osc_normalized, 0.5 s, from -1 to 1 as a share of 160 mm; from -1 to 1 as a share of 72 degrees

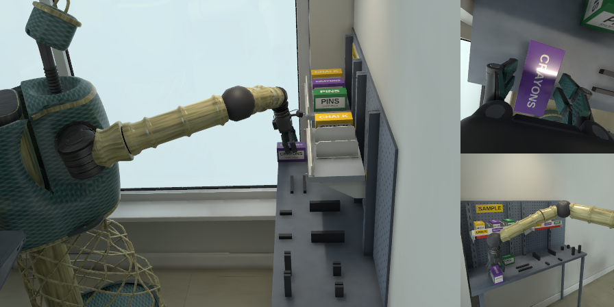R 929 -25 828, 18 -12 -98, -52 -85 0, 78. Base. Camera -29 -1779 1898, 32 82 -48, 91 -40 -9

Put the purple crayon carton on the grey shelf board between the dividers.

[-0.029, 0.020, -0.013, 0.071, 0.129, 0.004, -0.40, 0.000, 0.000, 0.000]
